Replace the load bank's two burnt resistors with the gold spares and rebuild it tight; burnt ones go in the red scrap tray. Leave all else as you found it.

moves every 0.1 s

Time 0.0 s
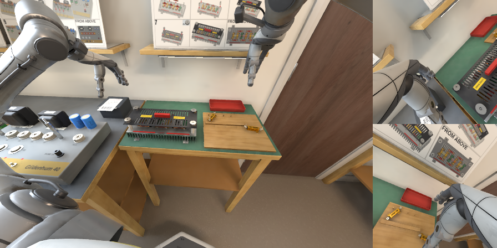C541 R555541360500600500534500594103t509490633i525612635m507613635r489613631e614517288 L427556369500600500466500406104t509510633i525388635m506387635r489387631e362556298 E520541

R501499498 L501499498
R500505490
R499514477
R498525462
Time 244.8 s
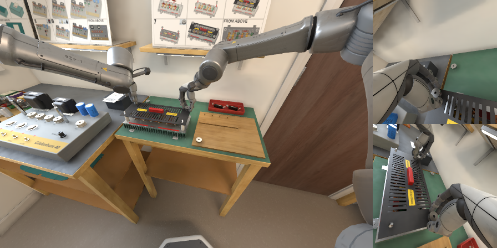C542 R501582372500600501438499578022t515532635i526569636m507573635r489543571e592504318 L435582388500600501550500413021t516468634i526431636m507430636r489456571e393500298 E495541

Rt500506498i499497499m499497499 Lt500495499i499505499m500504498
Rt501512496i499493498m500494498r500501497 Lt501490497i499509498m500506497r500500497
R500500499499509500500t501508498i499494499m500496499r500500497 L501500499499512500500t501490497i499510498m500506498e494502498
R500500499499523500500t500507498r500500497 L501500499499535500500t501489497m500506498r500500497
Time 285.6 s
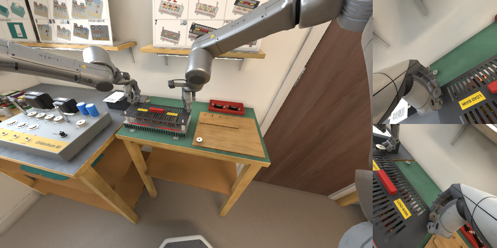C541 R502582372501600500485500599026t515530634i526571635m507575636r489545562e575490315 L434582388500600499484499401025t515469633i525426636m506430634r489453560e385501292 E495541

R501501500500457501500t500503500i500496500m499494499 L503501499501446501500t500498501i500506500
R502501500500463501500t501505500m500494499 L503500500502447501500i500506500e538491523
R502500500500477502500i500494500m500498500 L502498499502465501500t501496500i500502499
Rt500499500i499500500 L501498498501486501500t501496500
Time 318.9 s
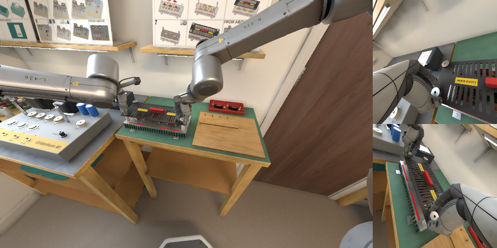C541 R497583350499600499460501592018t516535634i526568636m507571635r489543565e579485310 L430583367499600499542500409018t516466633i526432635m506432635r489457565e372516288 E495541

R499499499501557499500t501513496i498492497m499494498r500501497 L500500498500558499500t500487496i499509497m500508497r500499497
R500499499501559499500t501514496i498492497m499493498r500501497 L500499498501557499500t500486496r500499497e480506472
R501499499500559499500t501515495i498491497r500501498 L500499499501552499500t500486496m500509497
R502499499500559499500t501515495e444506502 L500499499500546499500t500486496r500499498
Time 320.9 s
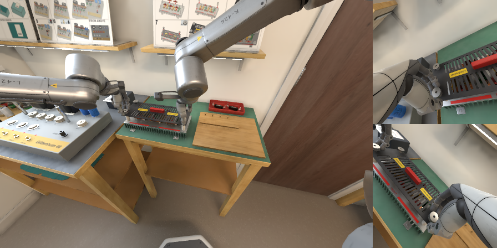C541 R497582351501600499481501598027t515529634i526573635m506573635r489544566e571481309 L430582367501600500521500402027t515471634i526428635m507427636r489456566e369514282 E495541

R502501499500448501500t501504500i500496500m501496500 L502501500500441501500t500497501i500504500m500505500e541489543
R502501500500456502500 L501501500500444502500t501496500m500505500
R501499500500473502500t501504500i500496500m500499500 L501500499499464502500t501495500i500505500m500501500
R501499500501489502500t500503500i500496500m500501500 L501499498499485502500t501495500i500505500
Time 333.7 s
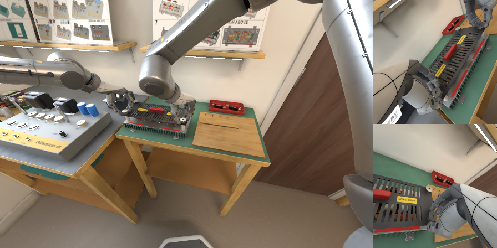C541 R497582350500600499562500578026t515531634i526573636m507574635r489547560e547481309 L429582367500600500440499420026t515469634i525428635m507428635r489454560e368507276 E495541

R501499499500450501500 L503499498501462500500r500500501
R502499499500450501500t500499500i500501500r500498505 L503499498501458500500t500501500r500502505
R502499499500449501500e555509504 L502500499500452500500t500502501m500500501r500501506
R503499499501450501500r500498505 L502500501500447501500r500501506
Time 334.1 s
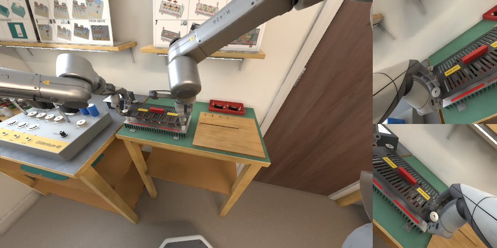C541 R497582350500600499496501600027t515530634i526574635m507574635r489545564e567481309 L430582366500600500495500400027t515471634i526427635m507427635r489456565e371505277 E495541

R502500499501451501500r500499503 L502499501500444501500r501501505
R502501499500455501500t500502501i500496500m500497500r500499506 L502500500500444501500t500497500i500504500m500503500r501501505e541486538
R502501500500460501500t500503501i500495500m500495500 L501501500500444501500t501494500i500505500m500505500
R501500500500470501500t501504500i500494500m499500500 L501501499500455502500i500506500m500505500
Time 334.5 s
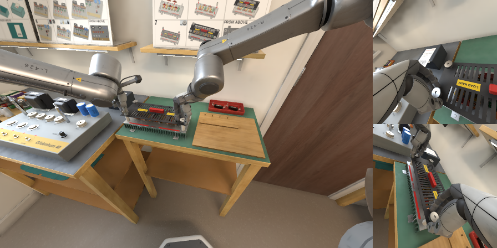C541 R496583350501600499437501578024t515531635i526571636m507572636r489544570e586491312 L430583367501600500567499426023t515469634i526430636m507430635r490457571e384500290 E495541

R501500500500485501500t501506500i500494500m500501500 L502500498500476502500t501495500i500506500m500505500
Rt501505500i500499500 Lt500497499i499502499m500502499
Rt500504499i499497499m500497499 Lt501491497i499504498m499506497r500500498
Rt501510497i498494498m500494498r500500498 Lt501485495i498507497m499509496r500500497
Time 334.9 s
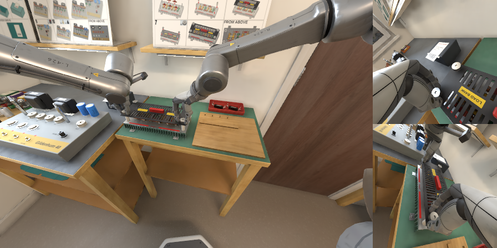C541 R497583350501600499428501569020t516534635i526568636m507572635r489544571e591495313 L430583367500600501581501442019t516466634i526432636m507431636r490457571e390499294 E495541

Rt501512496i499493498m500493498r500500497 Lt501484495i498509497m499509496r500500497
R501499499500507500500t501511496r500500497 L500499498499512500500t501485495i498509497m500509496r500500497e493501494
R500499499500521500500t501513496i499492498m500493498r500500497 L499499498499534500500t501485495r500500497
R500499499500534500500t501513496r500500497e460468490 L499499498499550500500t501485496r500500497
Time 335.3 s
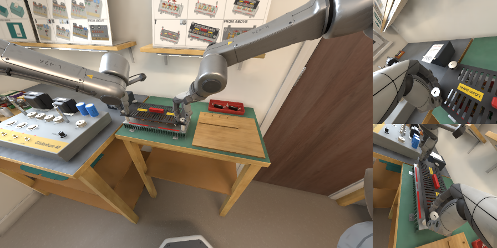C542 R496583350500600499437501578017t516535634i526567636m507571635r489544567e587491312 L430583366499600500567500426017t516465634i525432635m506431635r490457567e384500290 E495541

R499499499501542500500t501513496r500500497 L498499498500556499500t501485496m500509497r500500497
R500499499501546499500t501514495i498492497m499492497r500501497 L499499498500556499500t501485495r500499497e464516468
R500499499500549499500t501516495i498491497m499491497r500501497 L499500498500556499500t501485495r500499497
R501499499500550499500t501516495r500501497e443490497 L500500498500552499500t500485495
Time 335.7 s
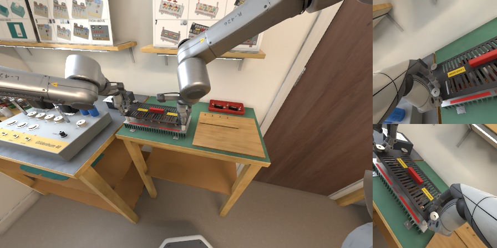C541 R497583350499600499495501600017t516535634i526567635m507571635r489545563e567481309 L430583367499600499495499400017t516465634i525432635m507432635r490456563e371505278 E495541

R501499499500550499500t501516495r500501497 L499500498500545499500t500485496r499499498
R501499499501550499500t501516495 L500499499501540499500t500485496
R501499498500550500500t501516495r500501499e455507503 L500499500501536500500t500486495r500499499
R501499498500550500500t501516495 L500499500500535500500t500485495r500499499
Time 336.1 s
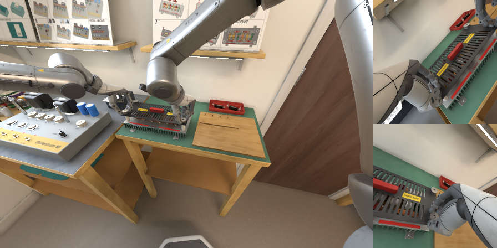C541 R496583351499600500562500579017t516535634i526567635m507570635r489546561e547480308 L430583366499600501441500420017t516466634i525432635m507432635r489455561e369506275 E495541

R501499498500550500500t501516495 L500499499499536500500t500485495r500499499
R501499498499549499500t501516495i498490497 L500499499499542499500t500485496
R501499498499548500500t501516495e479521512 L501499500500548499500t500485496e506530531
R501498497499538500500t500508498i499495499m500496499 L501499499500541499500t500493498i499505499m500504498
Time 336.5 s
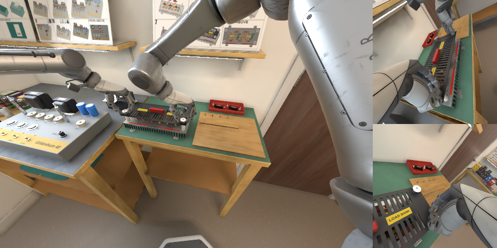C542 R496583351500600501598500520017t516535634i527567636m507570635r489546560e536487311 L429583366500600501406500465017t516465634i526432635m507432635r489454560e369516282 E495541

R501498497499520500500t500500499i499500500m500501500 L502498499500523499500t500501500i500501500m500501500
R501497497499496501500t500499500i499500500 L501497499499497500500i500499500m500499500
R501497496500471501500i499501500m500501500 L501497498499470501500
R501497496500456501500t500499500m500501500e516483490 L501497497500456500500t500500499i500499500m500499500e496474475
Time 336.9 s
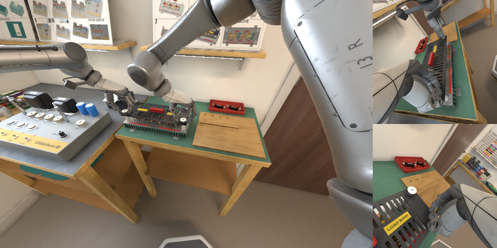C542 R496583350500600500599500511021t516533634i527569636m507572636r489546560e536487311 L429583366500600500403500474021t516467634i526430636m507430636r489454560e369516282 E495541

R501497497500450501500i500500499e521482490 L502497497501455500500t500501500m500499500
R501498499500449500500t499497500i500502499m500504500 L502498499501460500500t499503500i499498499m500498499
R501499500500448500500m500502500 L502499499501464500500i499497499m500498499
R501500500500448501500 L502500499501465500500i500498500
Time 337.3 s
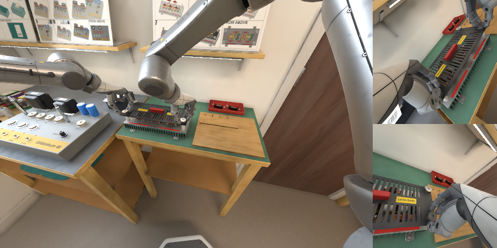C541 R497582351500600500563500578026t515531634i527573636m507575636r489546560e547481308 L429582367500600500440500420026t515469634i525428635m507427635r489454560e370504276 E495541

R501499499500448501500t500498500i499501500m500499500r500499503e546497499 L502499498500464500500t500502500r500501503
R501499498500448501500t500498500r500499506 L503499499500459500500r500502506
R501499498500449501500m500499500r500499506 L502499499501452500500r500503507
R502500499500450501500r500499506e557516507 L502499500501447501500t500501500r500502507
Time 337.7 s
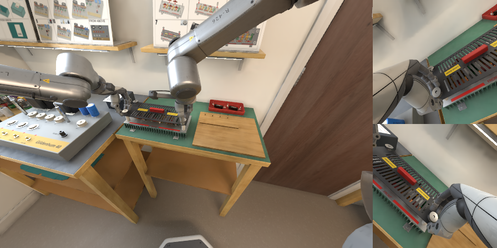C541 R497582350500600499506501600028t515529634i526573636m507574636r489545565e567481309 L430582366500600499485499401028t515471634i526427635m507426635r489455564e373502277 E495541

R502500500500450501500t500499500r500499505 L502500501501444501500
R502500499500453501500t500502501i500496500m500496500r500499504 L503500501500443501500t500497500i500503500m500503500r500500504e543485537
R502501499500459501500t501504501i500494500m500494500 L502501500500443501500t501496500i500505500m500505500
R501500500500470502500i500494500m500494500 L502500499500455502500i500505500
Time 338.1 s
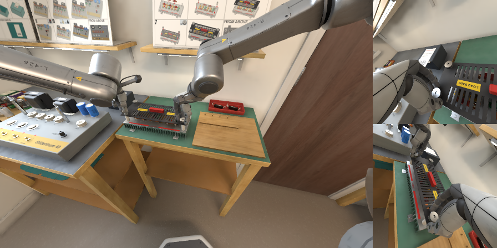C541 R497583350502600499438502578024t515531635i526570636m507571636r489544571e586490312 L430583367501600500567500426023t515469634i526429635m507429635r489457571e386496289 E495541

R500499500500484502500t501506500i500499500m500500499 L501500498499476502500t500497500i500505500m500505500
Rt501506499 L500499497499493501500t500502500i500505500m500499500
Ri499496499m500496499 Lt500497499i499502499m500502499r500500499
Rt501511497i499492498m500492498r500500497 Lt501491498i499505498m500505498r500500497
